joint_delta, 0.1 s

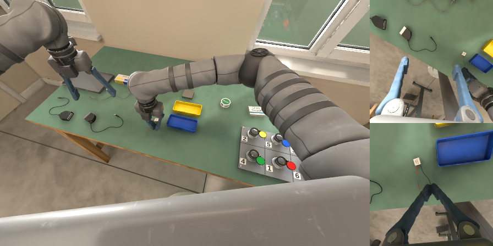R joints 83 4 -100 91 111 -95 137, 449 89 69, 1 0 -100, -35 -94 -1, 0. L joints 82 53 -74 102 132 -126 93, 524 296 225, 0 0 -100, 2 -100 0, 124. Camera 90 -8 633, 54 -6 -84, -11 -99 0

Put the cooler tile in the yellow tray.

R555494528458581459470500
